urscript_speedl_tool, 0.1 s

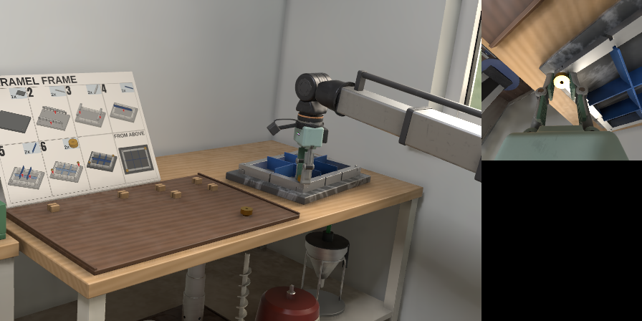R 202 457 1598, 0 100 0, -25 0 97, 26. Base. Camera 521, 2 26 97, 100 -9 0

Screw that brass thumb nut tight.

speedl(in_tool([0.000, 0.000, 0.000, 0.00, 0.00, 0.12]), a=5)
rq_move(255)
set_base([0.000, 0.000, 0.00])
